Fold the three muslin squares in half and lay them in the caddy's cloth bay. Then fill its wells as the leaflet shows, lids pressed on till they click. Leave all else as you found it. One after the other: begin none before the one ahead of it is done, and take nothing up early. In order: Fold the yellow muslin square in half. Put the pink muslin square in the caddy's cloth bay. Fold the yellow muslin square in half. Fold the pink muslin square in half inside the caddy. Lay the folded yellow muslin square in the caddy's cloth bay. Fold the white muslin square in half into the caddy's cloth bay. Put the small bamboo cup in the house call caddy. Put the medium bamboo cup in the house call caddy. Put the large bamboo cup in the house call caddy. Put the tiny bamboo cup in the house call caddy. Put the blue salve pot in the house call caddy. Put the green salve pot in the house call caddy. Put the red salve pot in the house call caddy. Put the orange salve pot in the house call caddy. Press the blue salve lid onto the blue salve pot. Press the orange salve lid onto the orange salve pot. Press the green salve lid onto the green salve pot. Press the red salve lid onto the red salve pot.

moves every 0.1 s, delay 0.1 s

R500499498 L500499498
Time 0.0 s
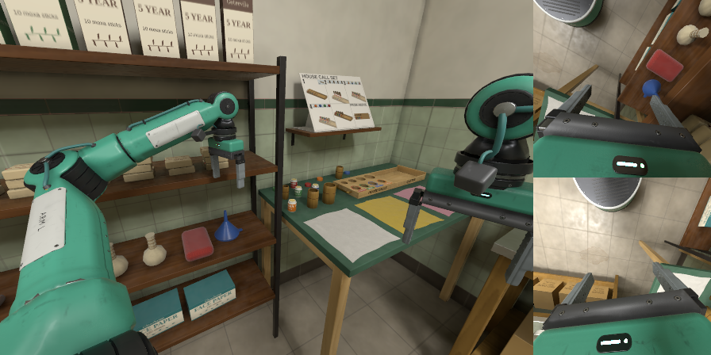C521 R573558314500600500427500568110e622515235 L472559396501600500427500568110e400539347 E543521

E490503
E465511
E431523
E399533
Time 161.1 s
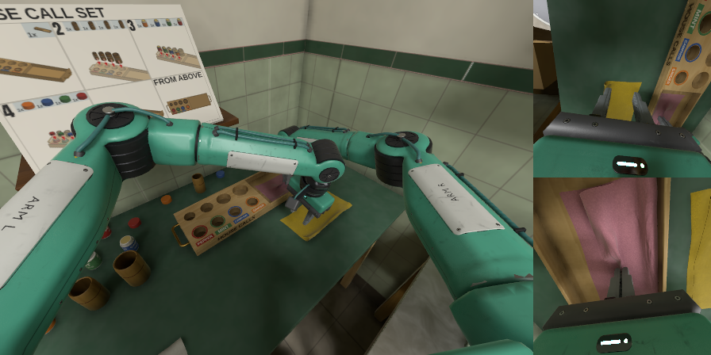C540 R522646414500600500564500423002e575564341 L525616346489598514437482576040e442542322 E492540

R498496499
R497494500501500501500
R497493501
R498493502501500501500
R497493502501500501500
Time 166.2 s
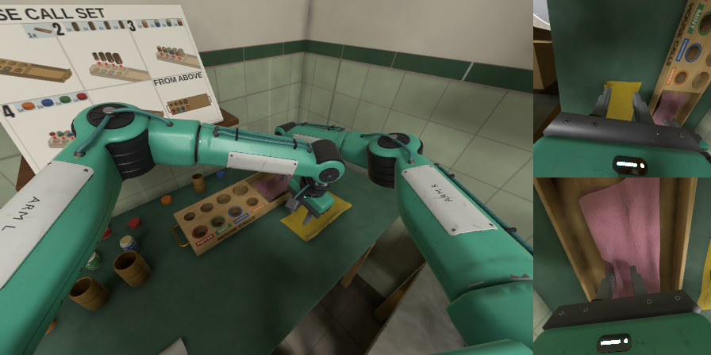C540 R517643420495600505564507423030e571565341 L525617346489598514437482576040e442542322 E492540

R500485498
R500485498
R502485497500500500511
R513482491
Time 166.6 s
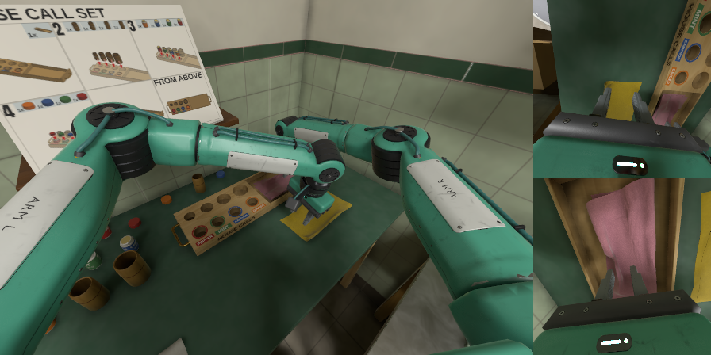C540 R517637419495600505564507423030e572561341 L525617346489598514437482576040e442542322 E492540

R526479485
R534477483
R534476482e537481490
R533476482
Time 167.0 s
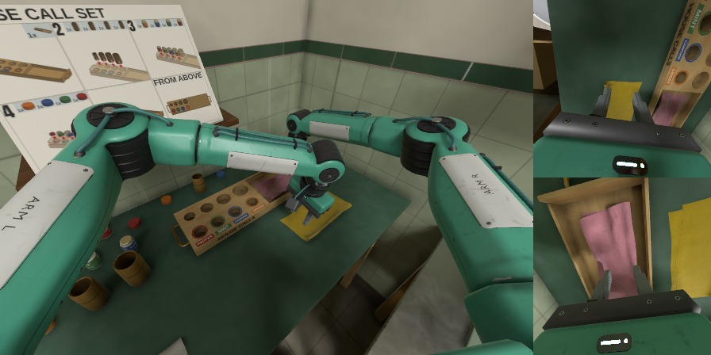C540 R528629414495600506564507423041e585555339 L525617346489598514437482576040e442542322 E492540

R532477482
R532477483
R531478484
R519486489
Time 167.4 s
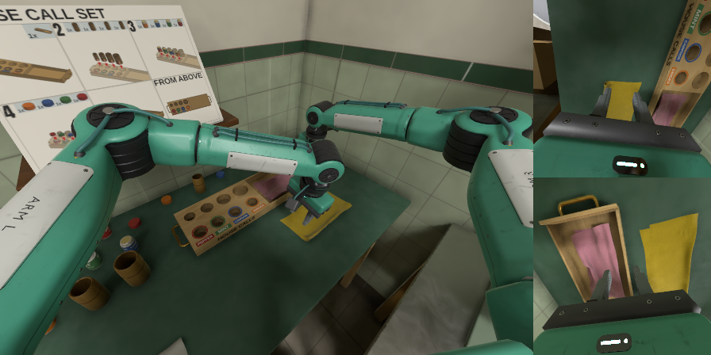C540 R542619407495600506564508423041e601547333 L525617346489598514437482576040e442542322 E492540

hold
hold
hold
R500499498
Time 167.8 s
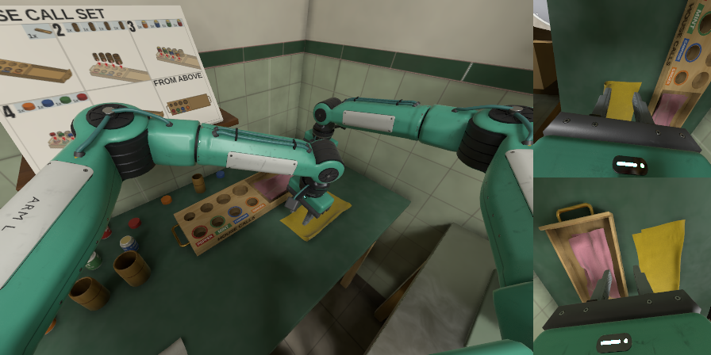C540 R546617406495600506564507423041e606546331 L525617346489598514437482576040e442542322 E492540

hold
R506503493 L503503500499500499500
R515511484499500499500e513503494 L507511503498500498500
R523517477e522505489 L510518504497500497500
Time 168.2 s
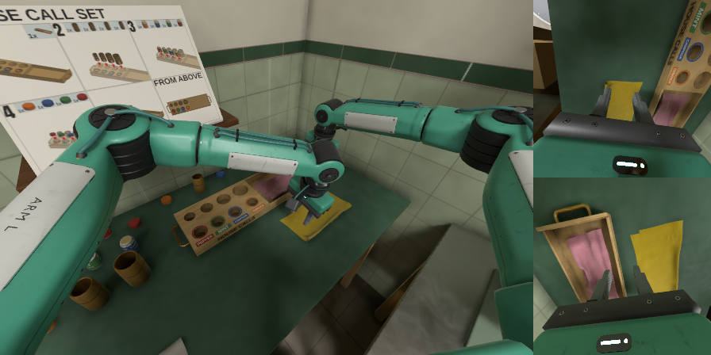C540 R548618404496600505564507423041e608546330 L526618347490599513437484576040e442543323 E492540

R525518475499500499500e524506487 L512519504496500497500
R526519474498500499500e522505487 L512520505496500497500
R525519475498500499500e521507487 L511519505497500497500
R525519475498500498500e521509486 L511519505497500497500
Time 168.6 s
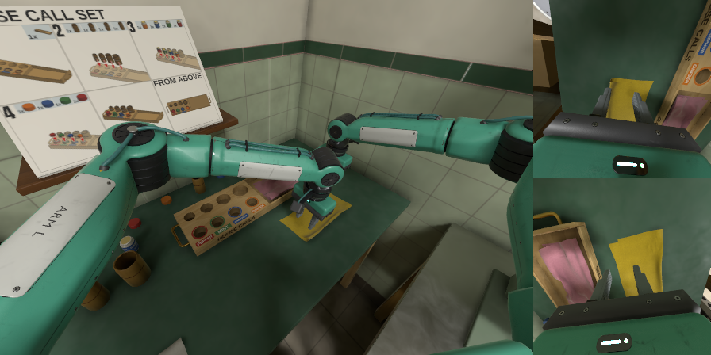C540 R558627394497600503564504423041e618548325 L531627349494600507436491577040e446551323 E492540

R525519474e520509486 L511518505497499497500
R525518474499500499500e520508485 L512518504496500496500
R525518475498500499500e518506485 L512518505496500496500
R519514480e513506489 L509515504
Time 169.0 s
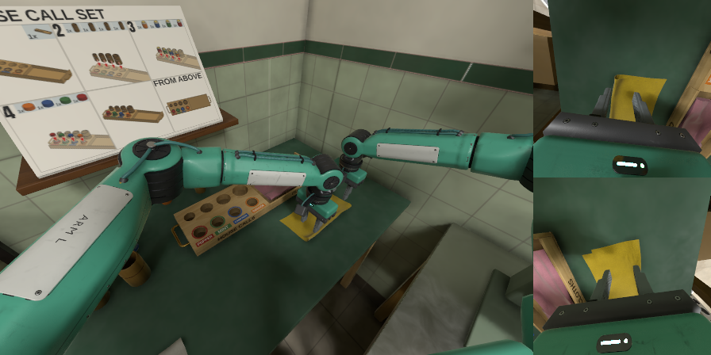C540 R569636384499600501564502423041e628551317 L536635352498600501436498577040e450558323 E492540

R509507489
L500500500500500499500
hold
R499498500500500499500
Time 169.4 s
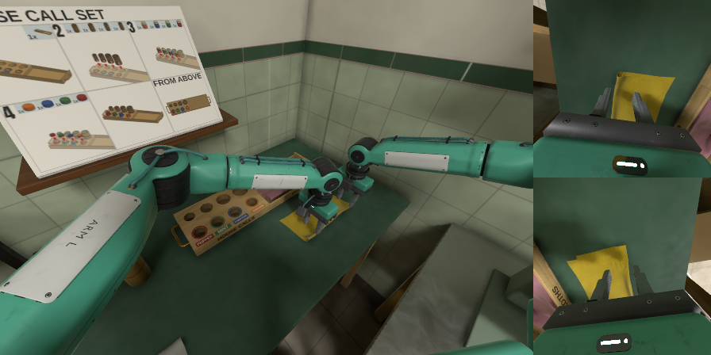C540 R573639380499600500564501423041e632552314 L538638353500600500436500577040e452562323 E492540

R499503497 L499504497
R497513492 L498513493
R496517490 L497516492
R496513494 L498512496
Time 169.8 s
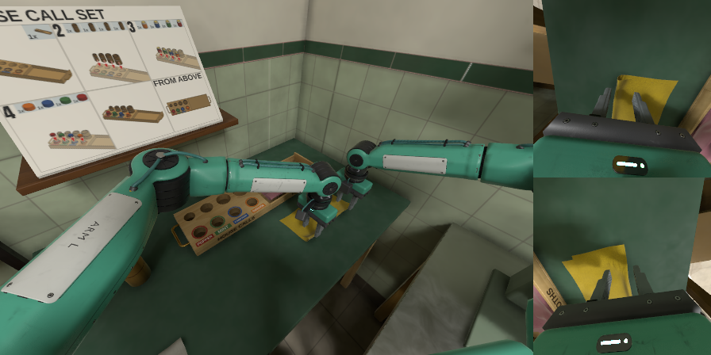C540 R573642379500600500564500423041e632553314 L537642352500600500436500577040e452564323 E492540

R498507498 L499508498
R499505499 L500506499
R500506499 L499506499
R499506499 L499506499
